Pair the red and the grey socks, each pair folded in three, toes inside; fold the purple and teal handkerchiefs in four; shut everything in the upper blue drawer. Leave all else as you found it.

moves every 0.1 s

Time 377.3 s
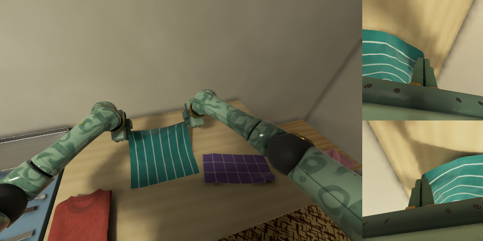C541 R508625385474586544521550416002e562571300 L443625369501586551479450584002e405589280 E500542

R503500482503500501500 L503500482504500500500
R504500478504500501500 L503500478504500501500
R503500478504500501500 L503499478504500501500
R502501479503500501500 L503500480503500501500
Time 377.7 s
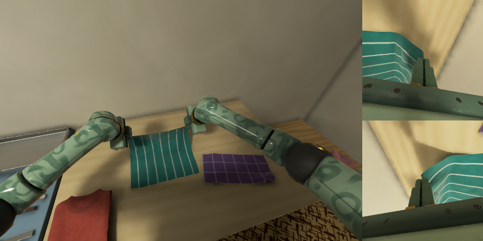C541 R510625377473583549520555419002e573577297 L445625361501583556480445581002e400591273 E500542

R503502479503500501500 L503502479503500501500
R504506479503499501500 L503507479504500501500
R504513479503499501500 L504512479504499501500
R503515481504499501500 L504515479503499501500
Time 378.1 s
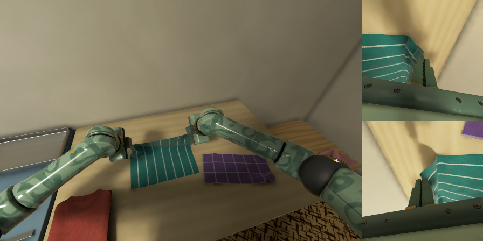C541 R511628368472580553520559422002e582582292 L446628351499580561480440578002e397595266 E500542

R503516481504499501500 L505516478504499501500
R504516480503499501500 L505516478504499501500
R504515480503499501500 L504516479503499501500
R504515482 L504516480
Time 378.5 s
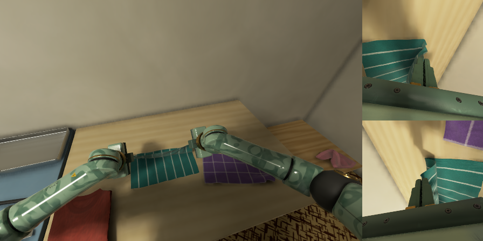C541 R513635359470576557520564426002e587588285 L448635342497576565480436574002e396599258 E500542

R504516483501500501500 L504515482501500501500
R504516484 L504515483
R504516484500499500500 L505516483
R504515483 L505516483
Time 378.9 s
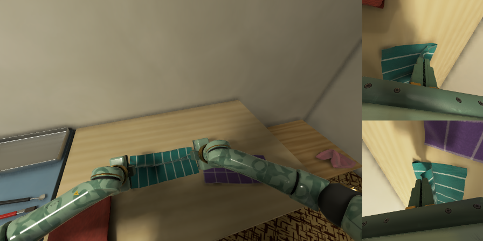C541 R514642352469576558520564426002e591592280 L450642334497576565480435574002e396601253 E500542

R504514484 L504514484500499500500
R503509491 L502508490
R501503497
L500500499
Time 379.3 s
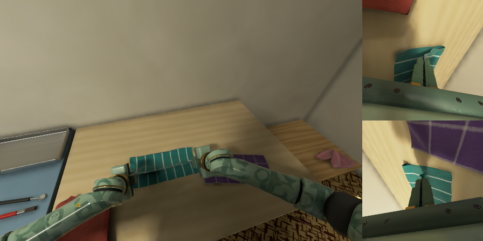C541 R516646348469576557521564426002e592594277 L451646330496576565479435574002e396603250 E500542

hold
hold
R502505494 L502505495
R504510489 L504510490
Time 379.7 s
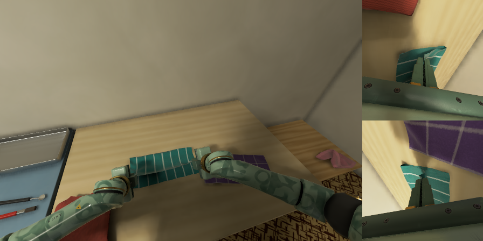C541 R516648346469576557521564426002e593594276 L452648328496576565480436574002e397603249 E500542

R505512486 L505511487
R505510487500500500508 L505510487500500500510
R503506492 L503507492500501499508
hold
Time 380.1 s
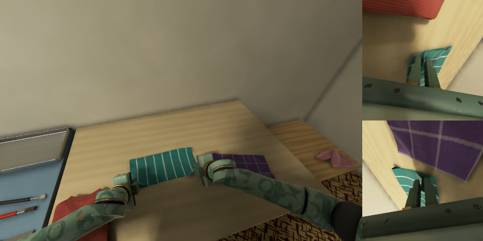C541 R518651342469576557521564426010e595596273 L453652325497576565480436574010e397604246 E500542

L500500500500500500500
R500500499500500500506 L500499500500500501506
R500499498 L500498499
R501499497 L501498497
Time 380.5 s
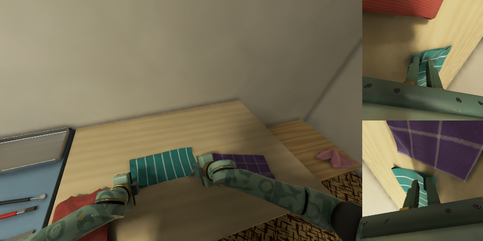C541 R518651342469576557521564426016e595596273 L453651324497576565480436574016e397604246 E500542

R502499492 L502499492
R503498487e508499495 L503499486
R505496483 L504497482
R505493483500500500504 L504493482500499500504
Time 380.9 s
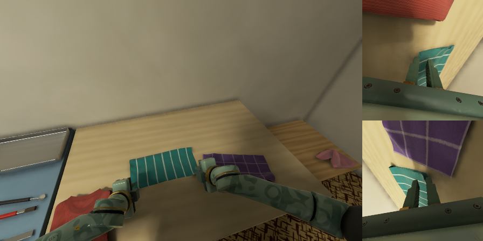C541 R519650336469576557521564426016e598596270 L455650318497576565480436574017e397605242 E500542

R503483486 L504483486
R502476491 L503475491
R501482496 L501482496
hold
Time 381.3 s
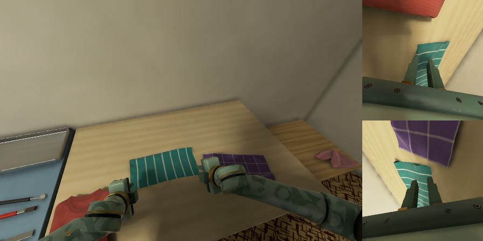C541 R520643333469576557521564426020e602594269 L455643315496576565480436574020e397605240 E500542

hold
hold
hold
hold
R506497500496507502504 L503498502497495496504
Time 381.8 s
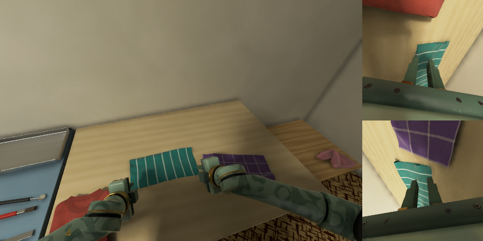C541 R521643333470576557519564425020e602594269 L455643315496576565478436574020e397605240 E500542

R512495501492513503507 L505495505495490493507
R514495502491514504500 L506494507494489493500
R514495502490514504503 L506494507494489493504
R514495502490515504500 L506494507494488493500
